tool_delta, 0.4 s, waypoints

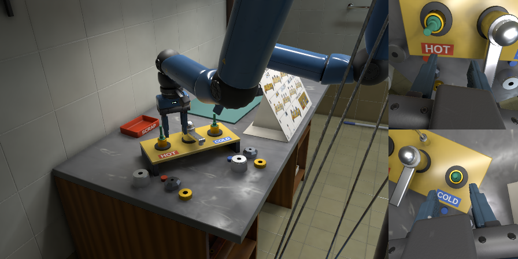R 71 432 1012, -37 90 24, 55 0 84, 49. L -84 469 921, 0 100 0, 96 0 29, 49. Base. Camera 601, -2 45 89, 100 5 0

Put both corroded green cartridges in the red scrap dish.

R533506511500517501500 L499500500500500499500 B500500500
